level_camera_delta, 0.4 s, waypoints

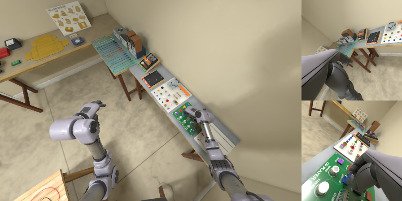R 319 881 288, -5 100 6, -59 -7 80, 5, tips 15 38 123, 21 58 125, 5 58 125, -12 43 57, -28 40 52. L -290 556 178, -7 100 6, -5 6 -100, 96, tips 15 12 123, 26 -105 124, 5 -106 125, -16 -106 122, -40 -102 103. Base. Head -6 64. Camera 930, 0 90 43, 100 0 0

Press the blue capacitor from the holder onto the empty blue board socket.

R499513496500500500495t509547467i498470484m500473483r500500499l500500499 L500500500t500500500l500500499 B500500500
